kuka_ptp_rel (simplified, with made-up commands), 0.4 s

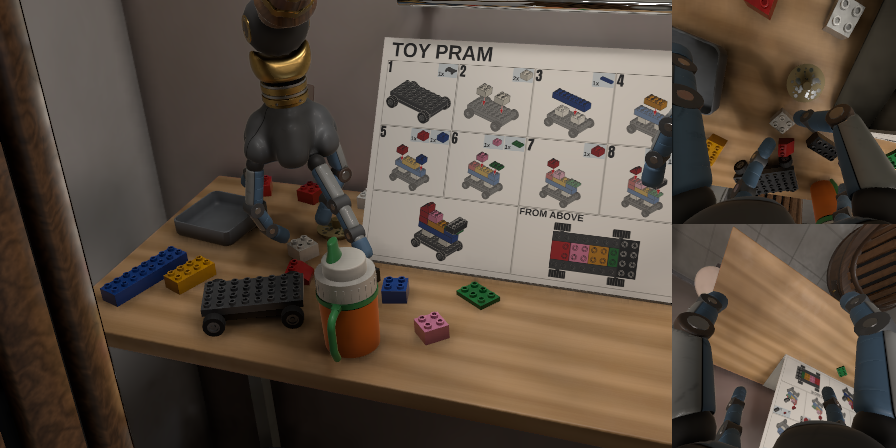R joints 70 38 -90 97 38 -95 -66, 603 -336 220, 0 0 -100, 0 100 0, 195, tips 0 -110 179, 109 0 179, 0 109 179, -109 0 179. L joints -42 61 130 80 -60 -50 104, 572 251 52, 0 0 -100, 96 -29 0, 44, tips 0 32 179, 142 0 161, 0 -32 179, -146 0 157. Torso joints 627. Base. Camera -314 -594 716, 66 58 -48, 62 -78 -10

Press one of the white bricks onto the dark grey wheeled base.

L: PTP_REL {A1 0.25, A2 -0.75, A3 0.08, A4 -1.26, A5 0.05, A6 0.54, A7 0.52}
L: GRIP(44.5)
